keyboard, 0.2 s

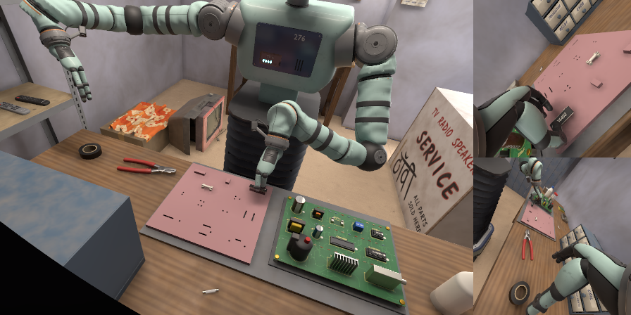R -401 324 649, 0 100 1, 66 0 -75, 81, tips 13 -10 103, 18 89 104, 3 90 105. L 118 482 488, 0 100 0, 32 0 95, 14, tips 14 -21 90, 14 -58 92, 5 -36 62. Camera 525, 7 62 78, 99 -11 0

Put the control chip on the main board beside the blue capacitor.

L> f9 s3
